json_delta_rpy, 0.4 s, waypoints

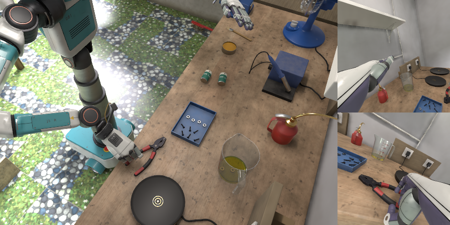R 492 -280 20, 28 18 -94, 94 -26 23, 15, tips 15 23 104, 17 70 105, 6 36 86, -8 31 77, -18 31 69. L 600 162 311, 7 -65 -76, -78 44 -44, 26, tips 55 -104 74, 26 -140 93, 4 -150 97, -18 -141 93, -39 -121 80. Camera 806 -608 905, -27 51 -82, 88 48 1

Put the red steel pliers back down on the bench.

{"right": {"position": {"x": -28.9, "y": -16.5, "z": 68.7}, "grip": 0.22, "thumb": {"thumb_x": 0.9, "thumb_y": -2.8, "thumb_z": 0.9}, "index": {"index_x": -1.5, "index_y": 5.7, "index_z": -0.1}, "middle": {"middle_x": -0.3, "middle_y": -0.4, "middle_z": -0.4}, "ring": {"ring_x": -0.8, "ring_y": 0.5, "ring_z": 0.7}, "little": {"little_x": 0.1, "little_y": 0.8, "little_z": 1.7}}, "left": {"position": {"x": 0.2, "y": -1.1, "z": 0.5}, "thumb": {"thumb_x": 0.6, "thumb_y": 0.8, "thumb_z": 0.7}, "index": {"index_x": -0.2, "index_y": 0.4, "index_z": 0.2}, "middle": {"middle_x": 0.0, "middle_y": -0.6, "middle_z": -0.7}, "ring": {"ring_x": 0.0, "ring_y": 0.1, "ring_z": 0.1}, "little": {"little_x": -0.1, "little_y": 0.9, "little_z": 0.6}}}
